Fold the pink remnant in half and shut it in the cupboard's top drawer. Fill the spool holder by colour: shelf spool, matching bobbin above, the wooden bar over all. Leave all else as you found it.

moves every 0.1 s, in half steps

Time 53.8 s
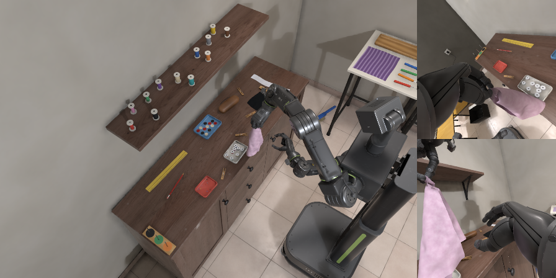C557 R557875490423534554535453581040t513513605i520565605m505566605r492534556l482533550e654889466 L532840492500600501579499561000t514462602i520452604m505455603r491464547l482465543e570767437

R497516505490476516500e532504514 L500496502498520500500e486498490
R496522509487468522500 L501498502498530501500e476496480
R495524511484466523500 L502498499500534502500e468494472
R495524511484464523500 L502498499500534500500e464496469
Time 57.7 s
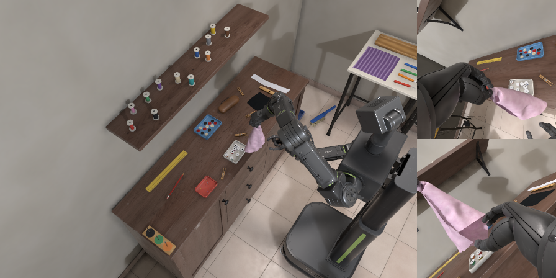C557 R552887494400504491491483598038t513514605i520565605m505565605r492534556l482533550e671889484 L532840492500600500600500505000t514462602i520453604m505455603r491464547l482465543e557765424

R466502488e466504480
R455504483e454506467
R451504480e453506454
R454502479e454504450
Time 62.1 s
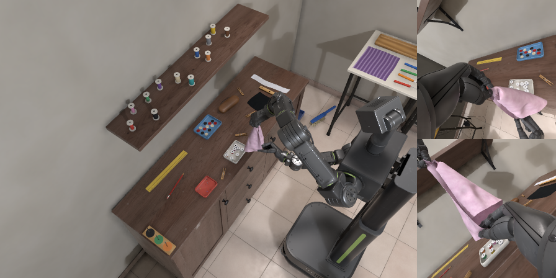C557 R538888487400504491491483598000t513534606i521542605m506541607r492534556l482533550e657889475 L532840492500600500600500505000t514462602i520453604m505455603r491464547l482465543e557765424

Rt502520493i496491497m498489494
R502496492l501500498 L502498499500496500500
R503492478502504499500t502519493r500500498l501500498 L500498498500486500500
R504488466504506499500r500500498 L500498498500476500500
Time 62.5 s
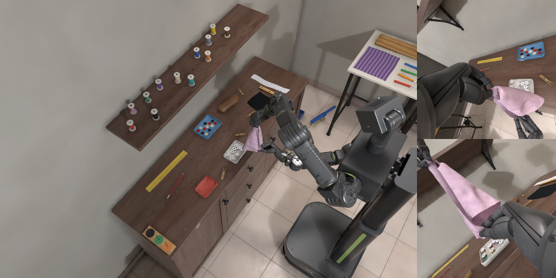C557 R538888486400504492491482598000t512535606i519541605m504540607r492534553l483533548e657889475 L532840492500600500600500508000t514462602i520453604m505455603r491464547l482465543e557765424

R504486458507508497500r500500498l500500498 L500498498500470500500
R500484455507506497500r500500498l500500498 L502500499500468500500
R494484455507508497500r500500498e481498483 L502500499500468500500e499520520
R487484458505506497500r500500498l500500498e470496497 L502500499500468500500
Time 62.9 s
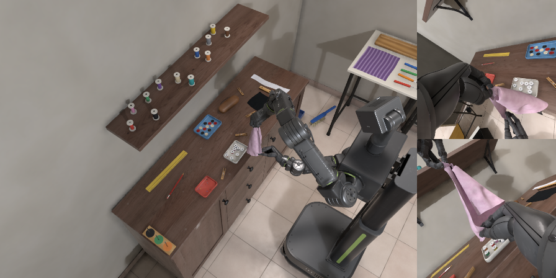C557 R537886479400506496495479598000t512535605i519541605m504540607r492533551l482533546e655889469 L532840492500600500597500526000t514462602i520452604m505455603r491464547l482465543e558767428

R481484460505506497500r500500498e461494507 L502498499500470500500e514510526
R476484463505506497500r500501498l500501498e457492508 L502500499500470502500e530502530
R473482467505506497500e451490509 L502498499500468502500e539498534
R474484469505506497500e451488507 L504498499500468500500e543500537
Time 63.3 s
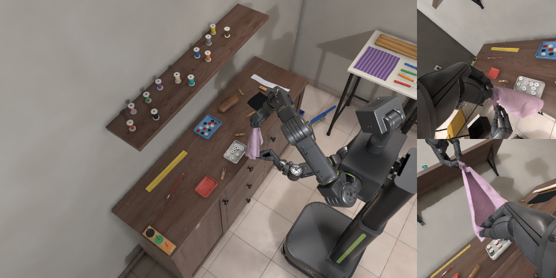C557 R533883473400508501499476597000t512535605i519541605m504540607r492534548l482534544e648888470 L532840492500600500590500543000t514462602i520452604m505455603r491464547l482465543e562768432

R475486474505506497500r500501499l500501499e456486504 L502498499500468500500e545500537
R480490479e465488500 L502498499500474500500e540502532
R489492487
R496496493r499501499l500501500
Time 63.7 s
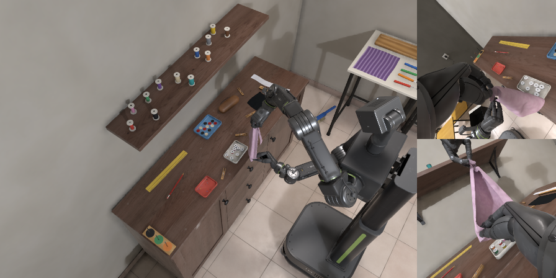C557 R530882469400509503501474597000t512535605i519541605m504540607r492535547l482535543e642886471 L532840492500600500582500557000t514462602i520452604m505455603r491464547l482465543e569767437

hold
hold
Rr500501500
hold
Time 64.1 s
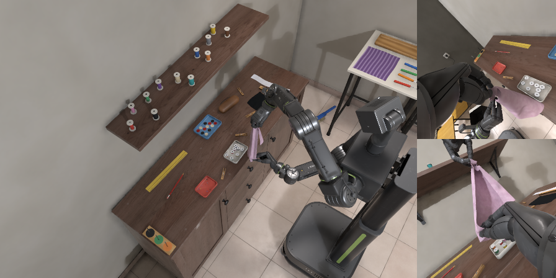C557 R529881469400509503501474597000t512535605i519541605m504540607r491536547l481535543e642886471 L532840492500600500582500557000t514462602i520452604m505455603r491464547l482465543e569767437

hold
hold
R502500500
hold
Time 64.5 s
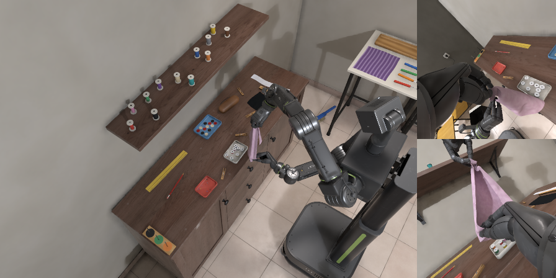C557 R529882469400509503501474597000t512535605i519541605m504540607r491536547l482535543e642886471 L532840492500600500582500557000t514462602i520452604m505455603r491464547l482465543e569767437

hold
hold
hold
hold
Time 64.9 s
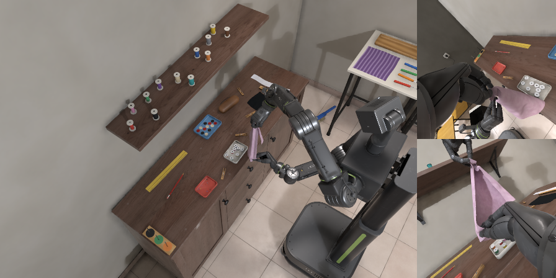C557 R529882469400509503501474597000t512535605i519541605m504540607r491536547l482535543e642886471 L532840492500600500582500557000t514462602i520452604m505455603r491464547l482465543e569767437

hold
hold
hold
hold
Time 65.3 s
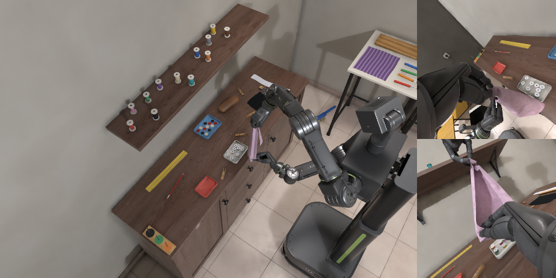C557 R529882469400509503501474597000t512535605i519541605m504540607r491536547l482535543e642886471 L532840492500600500582500557000t514462602i520452604m505455603r491464547l482465543e569767437

hold
hold
R528486503495500488500e519506515 L486504480e479502485
R554476505487502476500e542512514 L470510460e454500467
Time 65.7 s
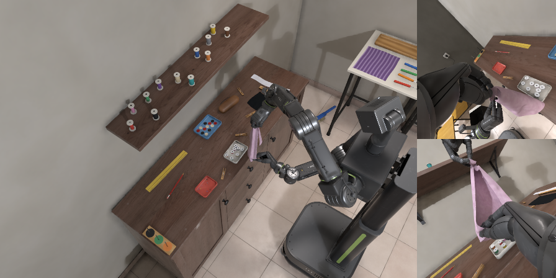C557 R530881469401510503501475597000t512535605i519541605m504540607r491536547l482535543e643886471 L531840491500600500582500557000t514462602i520452604m505455603r491464547l482465543e568767436

R577466506481502467500e560516506 L458516443e436502450
R583462503478502462500e561514486 L454518436500502500500e431504443
R587460506477502460500e557512466 L452518433
R586460508477502460500e546508463 L452518433500504500500
